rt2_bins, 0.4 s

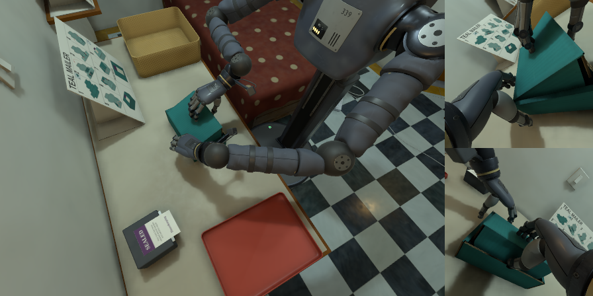R 512 -89 906, 32 0 -95, 95 2 32, 60, tips 15 9 125, 21 83 125, 4 84 125, -13 81 122, -27 81 109. L 618 -10 852, 6 -20 -98, -33 92 -21, 90, tips 14 6 124, 21 -100 125, 4 -99 125, -12 -100 122, -28 -99 105. Camera 714 338 1513, -27 -39 -88, -85 52 3

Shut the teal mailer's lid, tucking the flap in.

0 125 128 121 127 178 127 136 129 131 127 128 124 128 128 127 128 128 127 128 128 127 128 128 128 128 128 128 128 15 128 128 128 128 129 128 128 128 128 128 128 128 128 128 128
